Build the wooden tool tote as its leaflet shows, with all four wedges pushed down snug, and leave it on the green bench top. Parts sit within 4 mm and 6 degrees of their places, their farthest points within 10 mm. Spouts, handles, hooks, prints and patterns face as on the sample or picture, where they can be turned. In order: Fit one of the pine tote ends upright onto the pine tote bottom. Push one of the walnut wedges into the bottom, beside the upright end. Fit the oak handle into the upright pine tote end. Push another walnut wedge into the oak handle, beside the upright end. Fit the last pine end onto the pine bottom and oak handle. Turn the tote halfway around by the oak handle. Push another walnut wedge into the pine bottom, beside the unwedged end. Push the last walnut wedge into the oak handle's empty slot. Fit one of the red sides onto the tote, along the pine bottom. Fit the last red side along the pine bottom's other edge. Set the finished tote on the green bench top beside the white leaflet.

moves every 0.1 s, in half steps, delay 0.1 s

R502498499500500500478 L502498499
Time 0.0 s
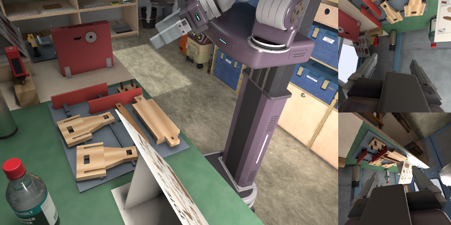C539 R495595515493571430600501490094e518489546 L493565406418557505491495401094e572477431

R501500496501498502500 L502498499477516502500
R498504488501494504500 L502500499444538503500
R493508475505486507500 L502500499425552504500
R490512461506480511500 L500498500421556505500e501502502
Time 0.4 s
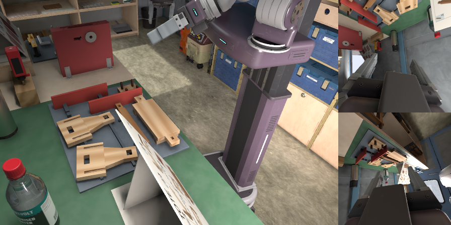C539 R494596512495572431600504496072e516489544 L493565406418557505468461414094e573478432

R487514452507476512500 L500498500419556506500
R483516447508470516500 L502500499417556505500e500500500
R482518445511470517500 L502500499418556504500
R482520445510470516500 L502500499418556504500e497500499
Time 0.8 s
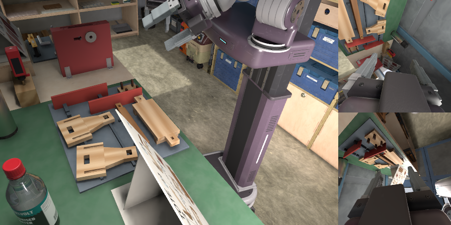C539 R489601499501577436597515521072e511491535 L493565406418557504443420482094e573478432

R480520445508470516500 L502498499419558506500
R481520447509470518500e491508476 L502498499419556506468e497498497
R482522449509470518500e490518455 L502504499439542503500
R480522450509470518500e484516455 L504510499469522503500
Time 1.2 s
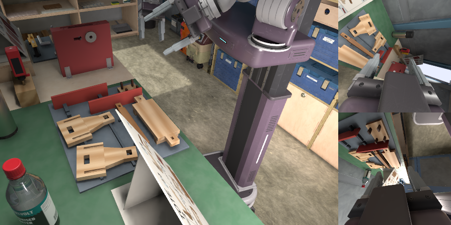C539 R486605488505581442588524541072e507494525 L493566406418557505449424540062e572478432

R478522451509470518500 L508522499484514504500e483512483
R479522452509470518500 L511538500483516506500e470512464
R479524454509470518500 L513552500479520507500e462522454
R477524455511470517500 L513556500477522508500
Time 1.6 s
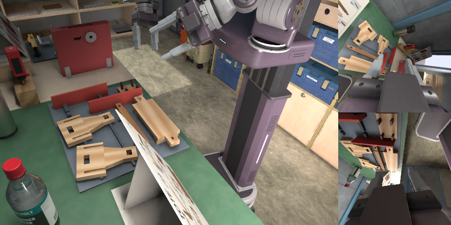C539 R481611477507586449572531562072e504498515 L495574406416554508459429557062e567482425

R475524456511470519500 L515558501477526508500
R476524458509470520500 L515556501477526508500
R479526459509470520500 L515556501477526506500
R477526459509472518500 L513552502479528506500
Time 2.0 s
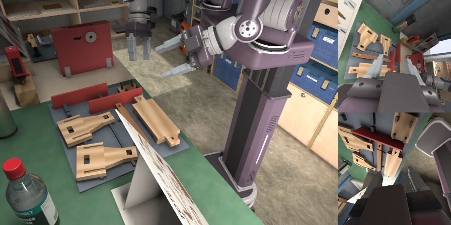C539 R476617467505591458551534579072e501503506 L498587406415551515476438575062e560491412

R476526462509472518500 L514552503478528504500
R476526464509470520500 L516552503477528502500
R476526464509472520500 L513550502479528501500
R476526462509472520500 L513550500478528499500
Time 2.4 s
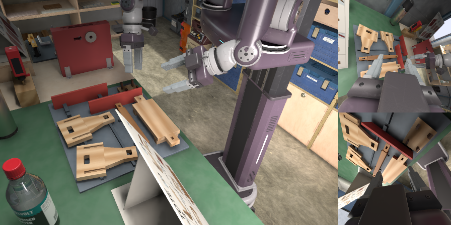C539 R469624457500594467524532592072e499510497 L501600406419552527499453588062e559503407

R474526465507472521500 L513548500478528499500
R473528467509472520500 L513546500480528499500
R473528467509472520500 L513546500480530499500
R473528467509472520500 L512546498480530497500
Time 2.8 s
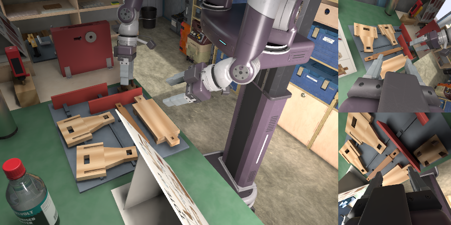C539 R463631449492596473498527596072e498517489 L503611405427558537520467592062e556511401

R474530469509472520500 L510544498480528497500
R474530469507472521500 L510542498480528497500
R474530469507472521500 L510542498479528495500
R473530472509472520500 L510540498481528494500
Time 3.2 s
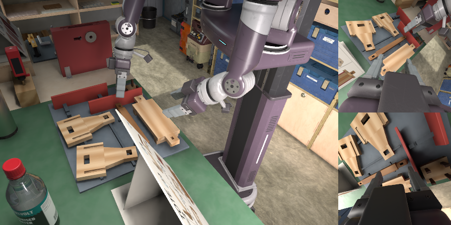C539 R457638441483596477473518595072e496525482 L505621404438566542540480590062e553517397

R473530472509472520500e496522482 L510540498481530494500e512540534
R473530472507472521500 L509540497480530492500
R477530477507474521500 L512538498480530492500
R477526477507478519500 L509536495480528492500
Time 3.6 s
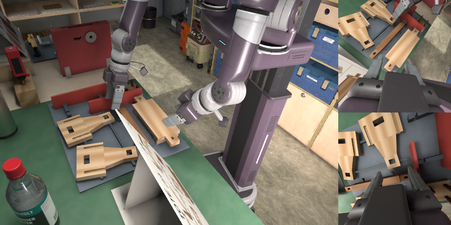C539 R452644435474594479454507589072e496534476 L507630403450574545557489581062e553524400

R481522482505482515500 L508538493480528492500
R488514490504488511500 L508536493480530492500
R495506498502494506500 L511534494480530492500
R499500503501498502500 L511534494480528492500
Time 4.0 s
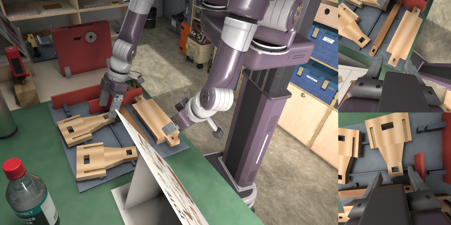C539 R449648432469593479445500584072e496539474 L509638401465583544574496567062e548528399

L509532495480526492500
L507530495483524493500
L507524495487520494500
L506514498490514495500
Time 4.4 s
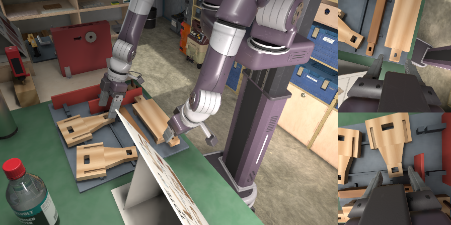C539 R448648432469593479445500584072e496539474 L510646399478590538586499551062e544531399

L504506501
L503502501497502499500
hold
hold
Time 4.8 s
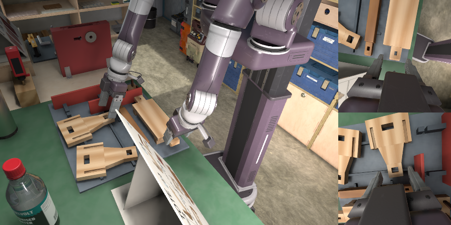C539 R448648432469593479445500584072e496539474 L510647399480591537587499550062e543531399

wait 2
R503496503 L502496506
R504496505
L504496505
hold
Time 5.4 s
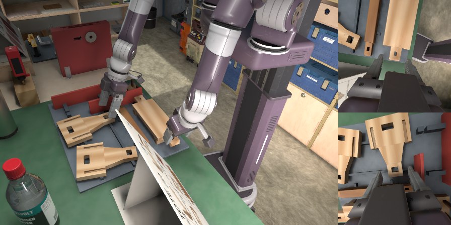C539 R449648432469593479445500584072e496539474 L511646400479591537587499550062e543531400

hold
R503500503500500500497 L501498502
R503506501500500500496
R500516500
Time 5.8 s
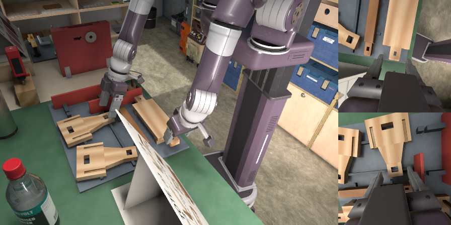C539 R449649432469593479445500584068e496540474 L511646400479591537587499550062e543531400

R498526501500500500497
R498530501499500503500
R498526501499500503497
R498518501
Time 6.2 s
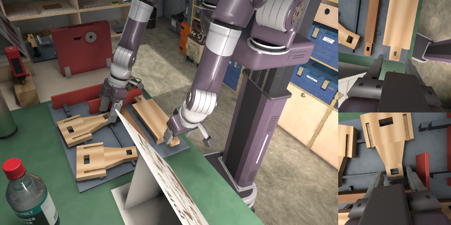C539 R448655432468592479445500584062e496546473 L511646400479591537587499550062e543531400

R500510500500500500497
R501502502
hold
R501496504498500501497
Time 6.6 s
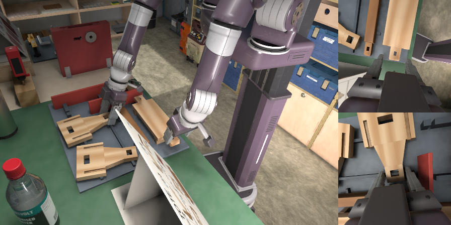C539 R447657431468593480445500584059e495548473 L511646400479591537587499550062e543531400

hold
R503498501500500500497
hold
R503498503500500500497
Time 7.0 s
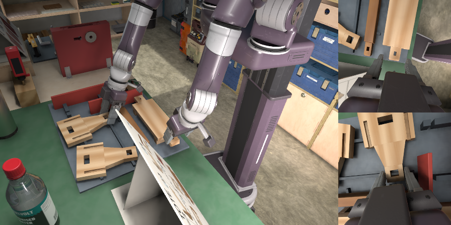C539 R448657431468592479445500584053e495548473 L511646400479591537587499550062e543531400

hold
R501498504500500500497
hold
R501496502
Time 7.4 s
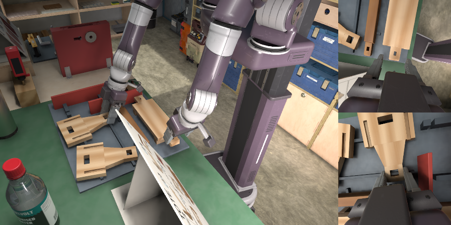C539 R448657432468593479445500584047e495548473 L511646400479591537587499550062e543531400

R498484501499500503500
R495468498497500503500
R489450493496500506500
R483436489496500508500
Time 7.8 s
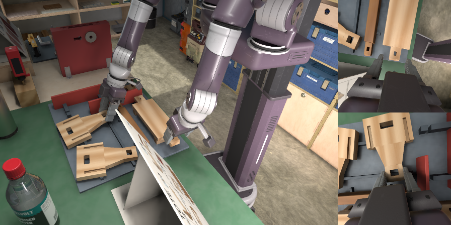C539 R446650430466591478445500584047e496543474 L511646400480591537587499550062e543531400

R478430487495502508500
R472430482491502512500
R465434479490500514500
R462440478490500514500
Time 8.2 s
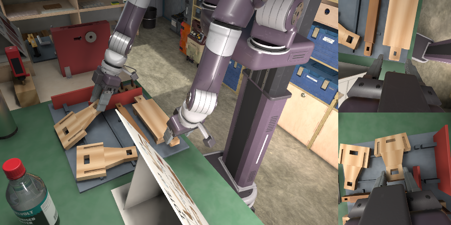C539 R440635426458587473445500584047e497534475 L511646400479591537587499550062e543531400

R467454480492500513500
R478470487495500510500
R489482493
hold
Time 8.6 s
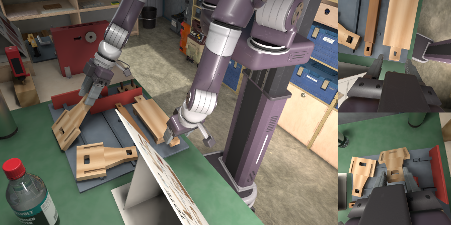C539 R434628422453583469446500584047e498533476 L511646400479591537587499550062e543531400

hold
hold
R503498503500500500490 L498508507
R503496503500500500490 L496520512
R503484501500500500490 L493528517
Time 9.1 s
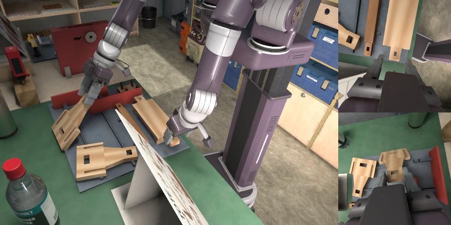C539 R434628422453583470446500584046e498533476 L510648400480591537587499550062e542533400

R503470503500498500500 L492532520
R514460510504490501500 L493530517
R525456516511482500500 L497524514499500503460
R535458521515476501500 L501512508499500503460
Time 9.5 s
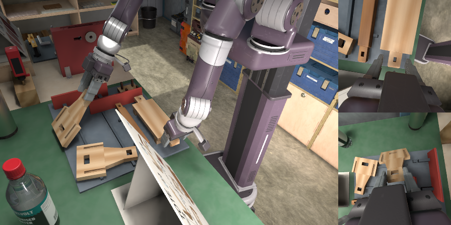C539 R436622423454584469441497581046e499525477 L508655404480591537587499549062e540539401

R541462526520472501500 L501502504498498501460
R544464527520468501500 L501498502500498500490
R542466527519468500500 L501498502500500500490
R540470528521470499500 L501498502498500501490
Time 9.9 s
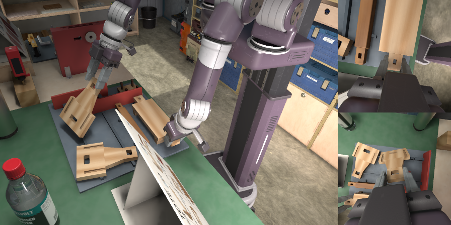C539 R445614428460587472425487565046e503514480 L508656404479590537587500550034e540539401

R540470528521468499500
R540472528518468498500
R540472528518470498500 L502498499
R540474528520468497500 L508498493
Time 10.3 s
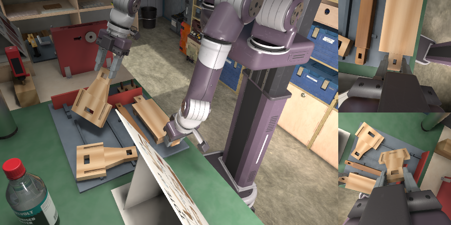C539 R453608434468592477412480543046e507506484 L508656404479590537587500550034e540539401

R538478529520468497500 L515498484
R538480529519470495500 L523498477
R537482527519470495500 L527500473
R535484528519470495500 L526500472497500499500
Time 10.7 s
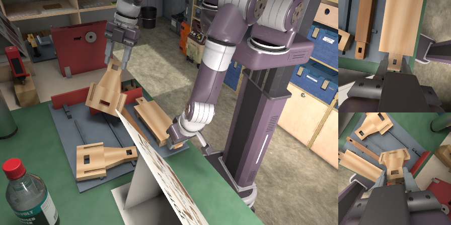C539 R461604440475596485404478518046e511500486 L512656400479590537587500550034e543539397

R534484528521470494500 L526500472
R534486530521470494500 L525500476
R534486528519468495500 L520502480
R534488528519470493500 L511500490
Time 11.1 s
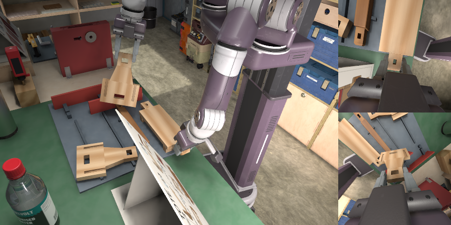C539 R470600446482598496402482488046e514497487 L518656393479590537587500550034e546540393

R532490529521470493500
R529492528521470493500
R531494527521472493500
R531496527521472493500
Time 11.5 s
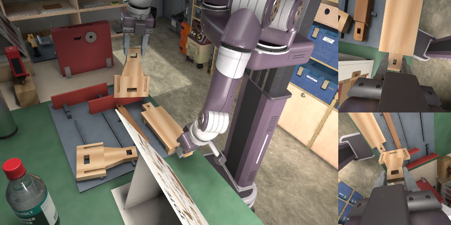C539 R476599452487599509407491464046e517496487 L518656393479590537587500550034e546540393

R528502526519474493500
R523528515513482495500
R517554500508490497500
R512566493
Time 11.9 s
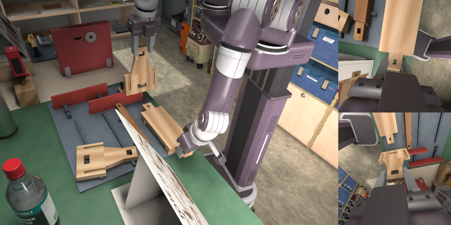C539 R481603455489598518413499451046e517499483 L518656393479590537586500550034e546540393

R508564493
R506548494
R507532495
R504516499
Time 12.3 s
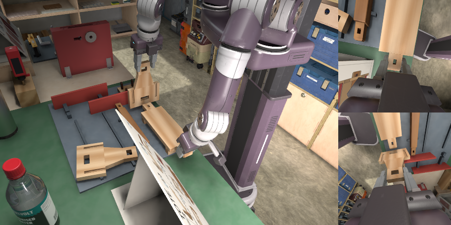C539 R482616453489598518413500450046e514506477 L518656393479591537587500550034e546540393

hold
R501496504
hold
R501498502
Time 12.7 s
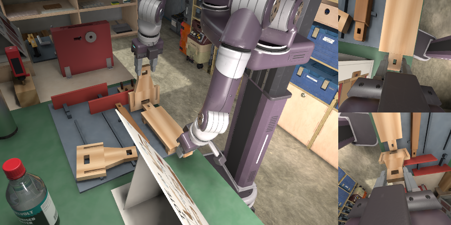C539 R483617453489598518413499450046e514507477 L518656393479591537587500550034e546540393

R501504496500498500500
R503508490 L501498502500500500500
R502510493498498501500
R502510499
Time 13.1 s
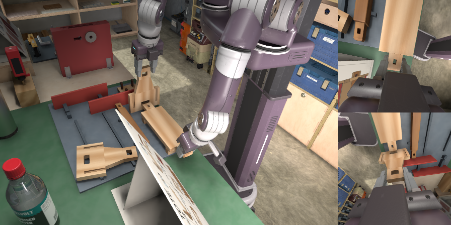C539 R483619451489598518414499449046e514508476 L518656393479591537587500550034e546540393

L500498506
R501508502 L497498510
L494500513
L492500513
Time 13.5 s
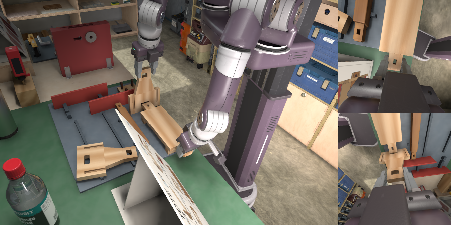C539 R483619451489598518414499449046e514509476 L518656394479591537586500550034e546540394

L494500513497502499500
L496500512
hold
R499508504497500499500 L500502506
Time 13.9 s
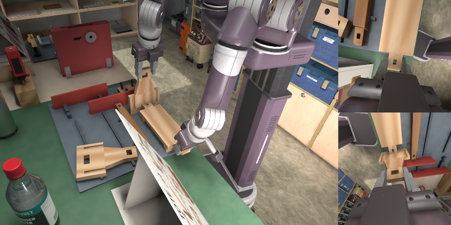C539 R483619451489598518414499449046e514509476 L516656396479591537587500550034e545539395

hold
hold
L498500507498500501500
L494498513500500500500
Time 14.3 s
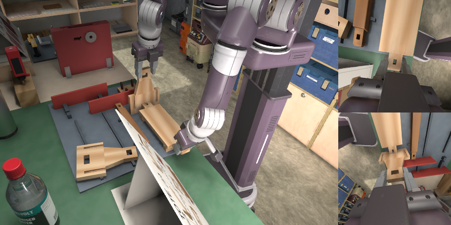C539 R483619451489598518414499449046e514509476 L516656396479591537587500550034e545539395

L490498520
L489500523
L488500526
L488500526
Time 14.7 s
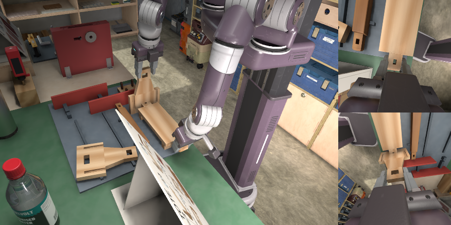C539 R483619451489598518414499449046e514509476 L514656399479591537586500550034e543539398

L489500523497502499500
L492502518
L495502510
hold
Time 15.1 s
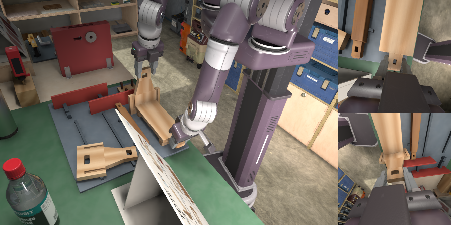C539 R483619451489598518414499449046e514509476 L512656403479591537586500550034e542539400

hold
R501502504 L499500504500500500500
R503498503500500500528 L501498504
hold
L503498501
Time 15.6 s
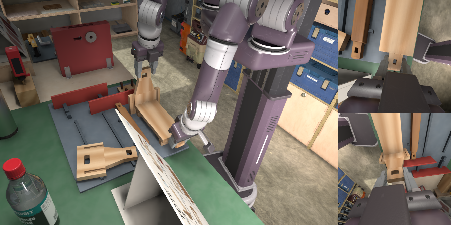C539 R483619451489598518414500449072e514508476 L512656403479591537587500550034e542539400

hold
R501496504
R494492513
R486488526
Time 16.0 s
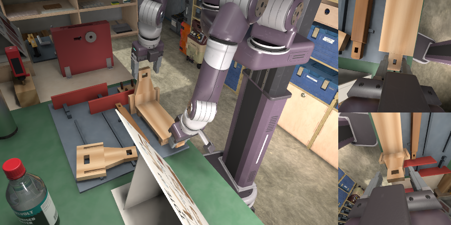C539 R483619451489598518414499449074e514508477 L512656403479591537586500550034e542539400

R477482542498498501500
R472480553494498502460
R475494547484496508460
R481510535475494513460
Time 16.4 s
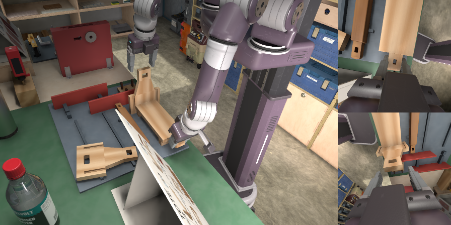C539 R476616461486598511415494447041e511502484 L512656403479591537587500550034e542539400

R483518530469492515489
R483524530467492514500
R486532533464494507500
R490540536463494498500
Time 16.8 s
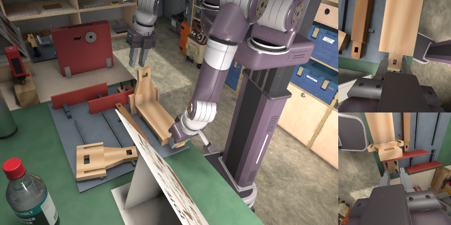C539 R472621467477597489419475446030e507503494 L512656403479591537587500550034e542539400

R490548538470494487500
R491556535477496477500
R497556527485498469500
R503550520493500464500
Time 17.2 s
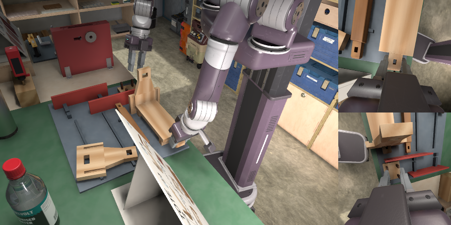C539 R470633474491594468417475449030e490513502 L512656403479591537587500550034e542539400

R507542519499500467500
R509536518502500470500
R507524512503500478500
R503514509502500487500
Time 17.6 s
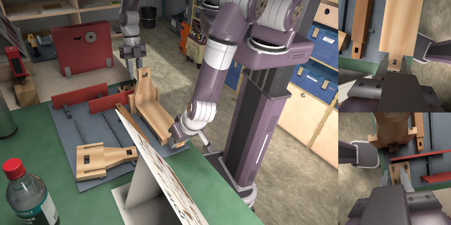C539 R471642477514594468414496450030e482523505 L512656403479591537586500550034e542539400

R501506504
hold
R503498501500498500500
hold
